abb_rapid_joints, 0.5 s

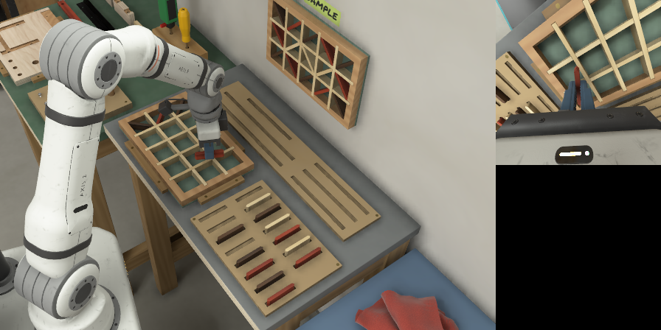R joints -39 21 115 -1 45 50, 421 288 61, 0 -1 -100, 18 98 -1, 7. Torso joints 480. Camera 195 -602 1049, 23 62 -75, 94 -34 0
MoveAbsJ [-38.8,20.6,114.8,-0.6,45.1,49.8], vmax, fine, tool0;
g_MoveTo 6.9;
Set_torso [479.8];

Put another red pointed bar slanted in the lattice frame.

MoveAbsJ [-48.4,30.2,99.2,-0.2,50.4,70.4], vmax, fine, tool0;
g_MoveTo 0.0;
